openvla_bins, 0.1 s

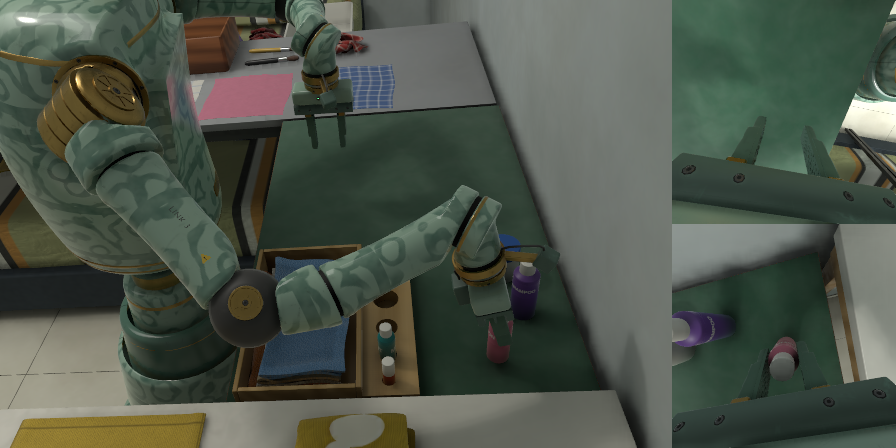R 240 149 880, 36 73 58, -5 64 -77, 32. L -14 -166 1208, 10 77 63, -99 4 11, 45. Base. Camera 1537, -10 -77 -63

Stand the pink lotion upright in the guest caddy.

121 122 127 128 128 128 68 128 128 128 128 128 128 104 128 128 128
